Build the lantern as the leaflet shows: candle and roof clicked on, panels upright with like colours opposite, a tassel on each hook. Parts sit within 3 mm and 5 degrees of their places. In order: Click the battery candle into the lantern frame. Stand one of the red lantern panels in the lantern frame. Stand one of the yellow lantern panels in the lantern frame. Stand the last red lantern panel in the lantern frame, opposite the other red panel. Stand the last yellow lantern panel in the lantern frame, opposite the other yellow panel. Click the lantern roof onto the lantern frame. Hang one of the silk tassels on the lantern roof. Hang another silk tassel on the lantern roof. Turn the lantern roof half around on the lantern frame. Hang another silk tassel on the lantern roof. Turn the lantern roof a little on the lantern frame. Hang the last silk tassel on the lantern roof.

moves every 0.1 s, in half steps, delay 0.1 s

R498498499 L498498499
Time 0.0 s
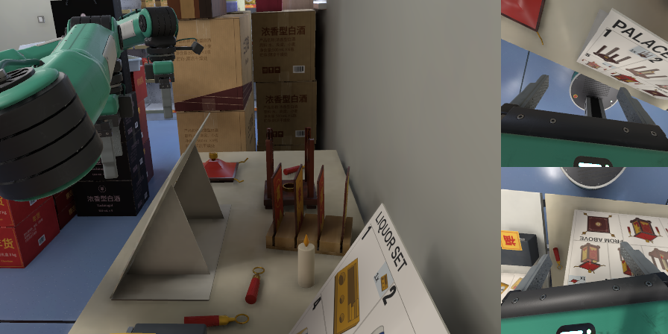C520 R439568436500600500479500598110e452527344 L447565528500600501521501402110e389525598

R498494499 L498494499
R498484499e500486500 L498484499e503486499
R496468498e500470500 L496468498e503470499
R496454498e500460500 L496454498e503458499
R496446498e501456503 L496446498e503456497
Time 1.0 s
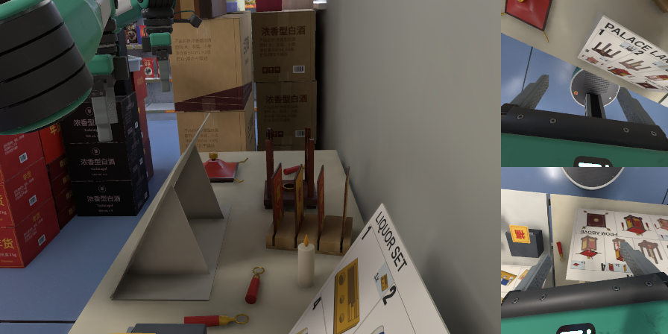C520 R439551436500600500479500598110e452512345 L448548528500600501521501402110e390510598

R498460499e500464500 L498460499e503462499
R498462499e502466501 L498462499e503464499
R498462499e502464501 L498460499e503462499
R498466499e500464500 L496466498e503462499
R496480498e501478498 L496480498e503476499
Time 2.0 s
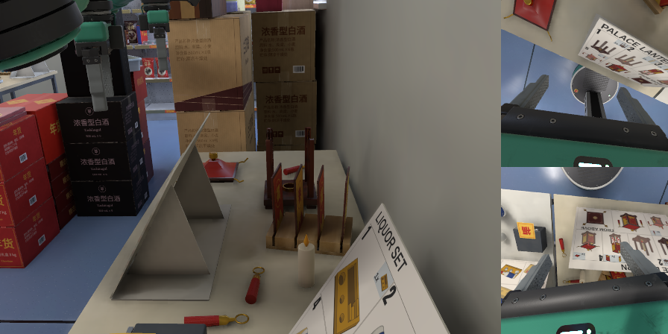C520 R439540436500600500479500598110e452498344 L448537528500600501521501402110e389496598

B503502500
B510507500
B521514500
B533521500
B542527500
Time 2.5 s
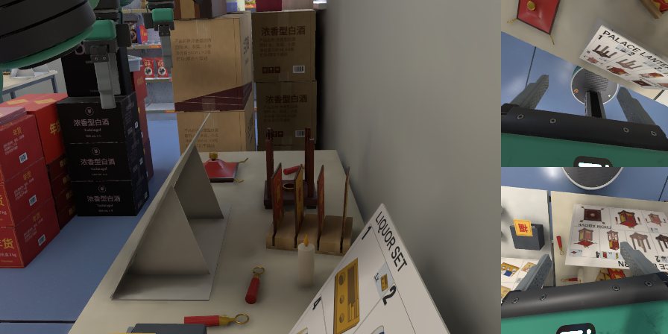C520 R443539440500600501479499598110e456498348 L452536532500600501521501402110e393496601

B547530500
B550533500
B550533500
R493496497 B547531500
B542526501
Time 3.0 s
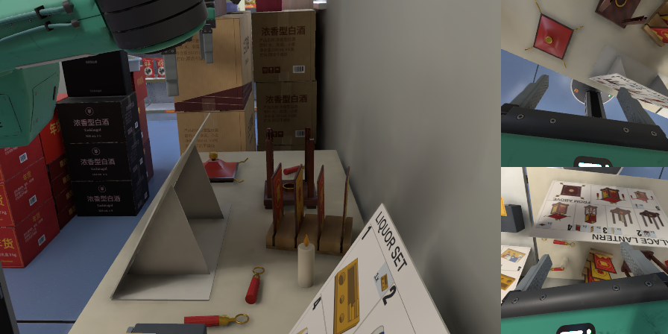C520 R466540463500600500479500598110e477498369 L474537554500600500521501402110e414496622

B534521501
B523515500
B512508500
hold
hold
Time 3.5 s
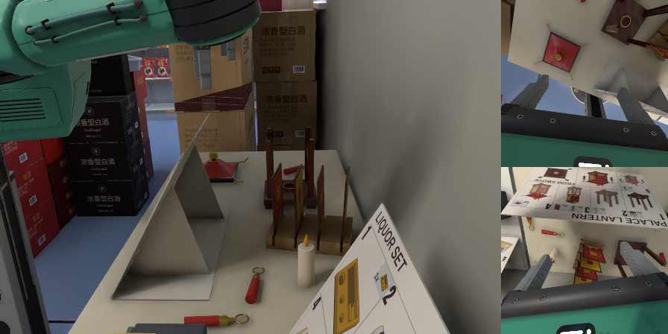C520 R477540474500600500479500598110e490498382 L485537566500600500521500402110e427496635

hold
hold
hold
hold
hold
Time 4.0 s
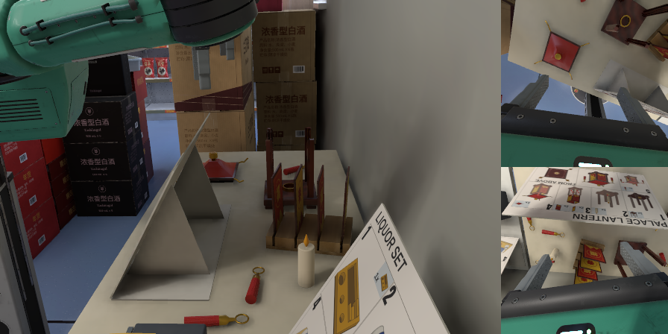C520 R477540473500600500479500598110e490498382 L485537565500600500521501402110e427496635

hold
hold
hold
R517524486500508500500
R538550468500520500500
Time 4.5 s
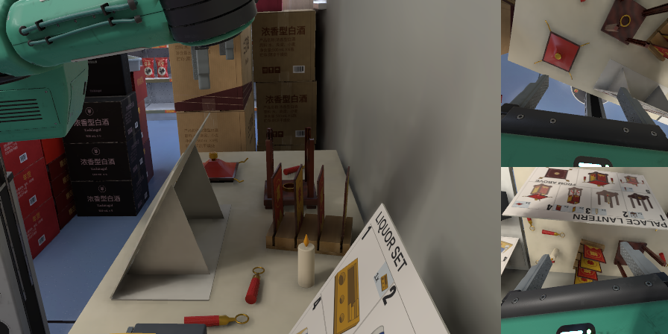C520 R477540473500600500479500598110e490498382 L485537565500600501521501402110e427496635

R555572454500530500500
R565582446500538500486
R569590443501544498500
R569592441499548497481e468538453
R569590443498548499500
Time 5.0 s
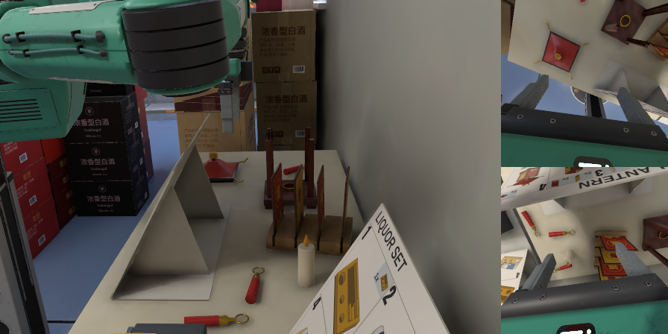C520 R493561461500600500511500599086e483510369 L485537565500600501521501402110e427496635

R571590444501550498486
R570590445501550498500
R571592444499550497493
R571592444499546497500
R570588445501544498500
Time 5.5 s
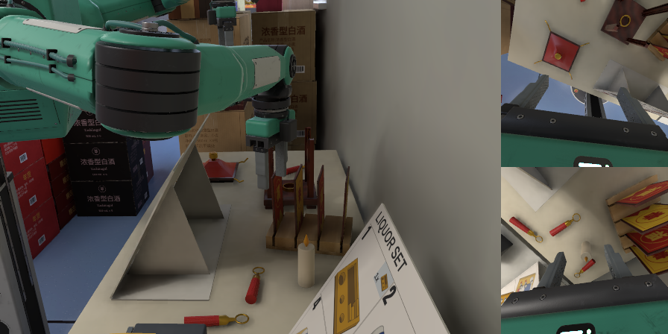C520 R512586446499600500554501584062e476519361 L485537565500600501521501402110e427496635

R563576451501536498500
R549562463501526498500
R532538477499516497500
R516518489499508497500
R503504497
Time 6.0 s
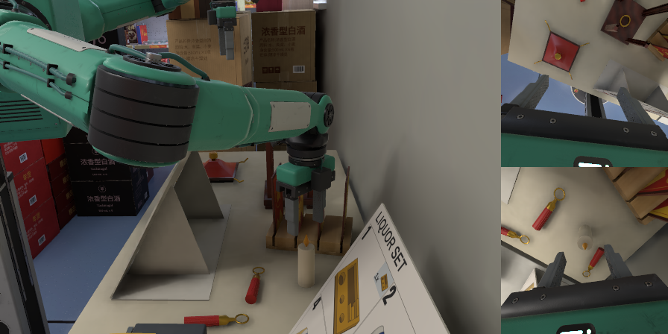C520 R526602436500600500573500568062e474526360 L485537565500600501521501402110e427496635

R498500499500502500500
hold
R499498502
R499502502
R497522503e506504507
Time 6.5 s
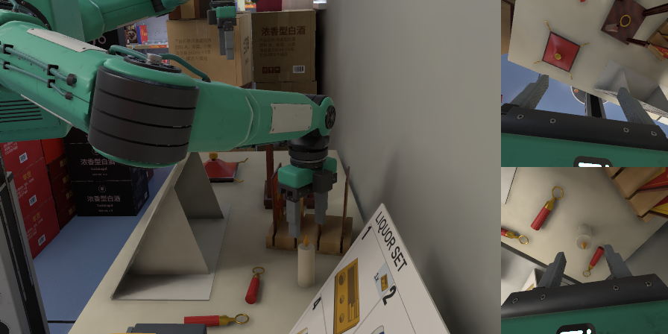C520 R526603435500600500574500567062e474527360 L485537565500600501521501402110e427496635

R494544504500498500500e510510513
R495554502e506520511
R497552501
R497542501501500498500
R497530501
